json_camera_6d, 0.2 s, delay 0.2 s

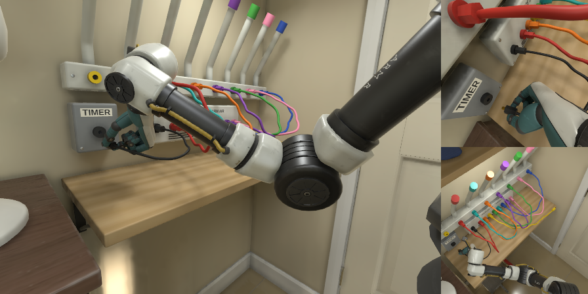R -250 -6 487, -83 54 11, 35 36 87, 3, tips 16 35 124, 17 61 125, 6 45 63, -10 43 56, -22 42 51. Base. Camera 979, 3 -98 -20
{"arm": {"position": [-0.250, -0.006, 0.487], "rotation": [-0.427, -0.763, 0.486, 0.350, 0.356, 0.867], "gripper": 0.003, "thumb": [0.016, 0.035, 0.124], "index": [0.017, 0.061, 0.125], "middle": [0.006, 0.045, 0.063], "ring": [-0.010, 0.043, 0.056], "little": [-0.022, 0.042, 0.051]}, "base": [0.000, 0.000, 0.000]}

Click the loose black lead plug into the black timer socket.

{"arm": {"position": [-0.257, -0.028, 0.492], "rotation": [-0.278, -0.664, 0.694, 0.405, 0.574, 0.711], "gripper": 0.000, "thumb": [0.020, 0.062, 0.113], "index": [0.021, 0.033, 0.112], "middle": [0.006, 0.045, 0.063], "ring": [-0.011, 0.043, 0.056], "little": [-0.022, 0.042, 0.051]}, "base": [0.000, 0.000, 0.000]}
